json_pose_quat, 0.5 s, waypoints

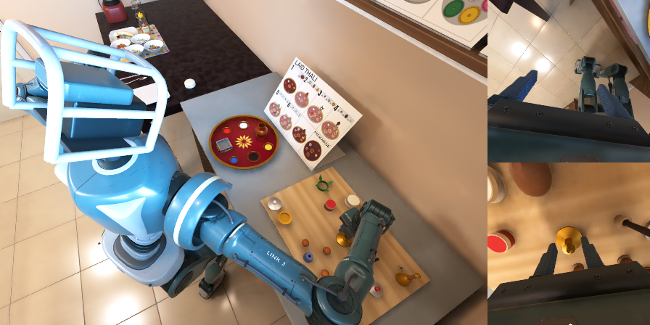R 309 -587 48, 1 0 -100, -53 -85 -1, 44. L 247 329 238, 0 0 -100, 0 -100 0, 110. Base. Camera -77 -417 848, 48 31 -82, 53 -85 -1
{"right": {"position": [0.309, -0.587, 0.048], "rotation": [0.001, -0.962, 0.274, -0.005], "gripper": 0.044}, "left": {"position": [0.247, 0.329, 0.238], "rotation": [0.000, 1.000, 0.001, 0.000], "gripper": 0.110}, "base": [0.000, 0.000, 0.000]}

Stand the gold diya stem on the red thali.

{"right": {"gripper": 0.013}}
